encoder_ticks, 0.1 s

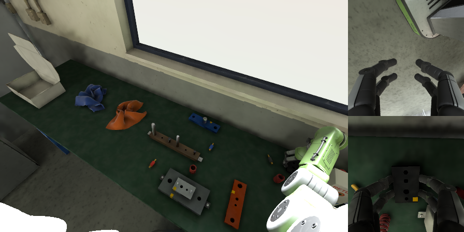R joints 48 32 17 40 34 -107 103, 442 -602 864, 0 0 -100, -46 -89 0, 49, tips 18 -32 145, 18 33 145, -18 33 146, -18 -32 146. L joints 99 -14 9 49 141 52 137, -22 364 575, -31 0 -95, -60 -78 20, 39, tips 18 28 147, 18 -28 146, -18 -28 146, -18 28 147. Torso joints 804. Base. Head 0 50. Camera 109 -2 1646, 64 0 -77, 0 -100 0
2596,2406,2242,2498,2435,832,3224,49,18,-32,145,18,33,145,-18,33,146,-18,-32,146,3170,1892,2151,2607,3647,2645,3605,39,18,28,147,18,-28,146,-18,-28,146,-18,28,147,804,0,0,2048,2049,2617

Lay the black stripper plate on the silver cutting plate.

2593,2385,2265,2517,2443,809,3233,33,18,2,131,18,-16,121,-18,-16,122,-18,16,123,3171,1893,2151,2606,3647,2644,3604,40,18,28,147,18,-28,147,-18,-28,147,-18,28,146,804,0,0,2048,2049,2616
